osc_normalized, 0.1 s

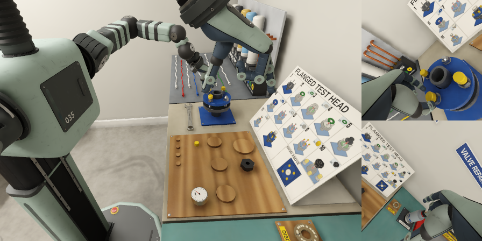R 509 -104 427, -1 0 -100, 100 1 -1, 61, tips 13 -11 103, 13 89 104, 5 37 62, -9 34 56. L 461 469 140, 1 0 -100, -92 -39 -1, 15, tips 13 -20 104, 13 -58 105, 5 -36 62, -8 -33 55. Base. Camera 464 -390 573, -14 79 -59, 99 13 -6

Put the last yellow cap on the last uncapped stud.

[0.000, 0.000, 0.000, 0.000, 0.000, 0.000, -0.50, 0.000, 0.000, 0.000, 0.000, 0.000, 0.000, 0.000, 0.000, 0.000, 0.000, 0.000, 0.000, -0.015, -0.079, 0.068, 0.000, 0.000, 0.000, 0.49, 0.000, 0.006, 0.000, 0.000, 0.000, 0.000, 0.000, 0.000, 0.000, 0.000, 0.000, 0.000, 0.000, 0.000, 0.000]
